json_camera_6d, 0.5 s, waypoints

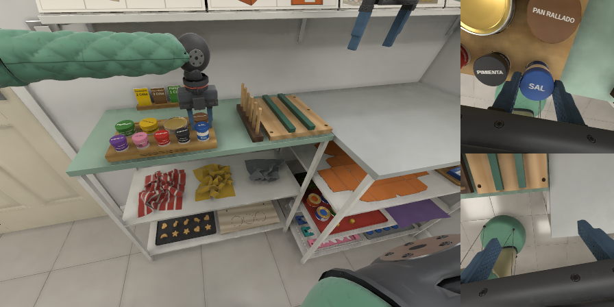R 357 -279 444, 0 75 67, 94 -22 25, 110. L -94 -94 581, 0 74 67, 98 -14 15, 45. Base. Camera 398, 0 -74 -67
{"right": {"position": [0.357, -0.279, 0.444], "rotation": [-0.336, -0.627, 0.703, 0.942, -0.224, 0.251], "gripper": 0.110}, "left": {"position": [-0.094, -0.094, 0.581], "rotation": [-0.204, -0.656, 0.727, 0.979, -0.137, 0.151], "gripper": 0.045}, "base": [0.000, 0.000, 0.000]}

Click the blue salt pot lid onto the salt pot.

{"right": {"position": [0.356, -0.279, 0.443], "rotation": [-0.336, -0.627, 0.703, 0.942, -0.224, 0.251], "gripper": 0.110}, "left": {"position": [-0.094, -0.077, 0.597], "rotation": [-0.203, -0.657, 0.726, 0.979, -0.138, 0.149], "gripper": 0.036}, "base": [0.000, 0.000, 0.000]}
